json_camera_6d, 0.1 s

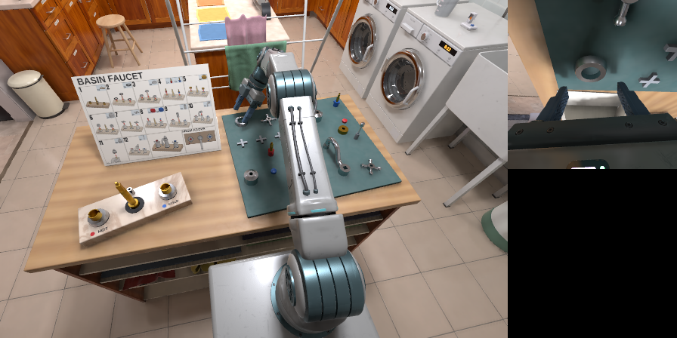R -52 -220 935, -47 68 56, 43 73 -54, 74. Base. Camera 682, 0 -59 -80
{"arm": {"position": [-0.052, -0.220, 0.935], "rotation": [0.775, 0.010, 0.631, 0.427, 0.729, -0.535], "gripper": 0.074}, "base": [0.000, 0.000, 0.000]}

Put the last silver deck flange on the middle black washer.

{"arm": {"position": [-0.053, -0.208, 0.952], "rotation": [0.779, 0.015, 0.627, 0.419, 0.732, -0.538], "gripper": 0.074}, "base": [0.000, 0.000, 0.000]}
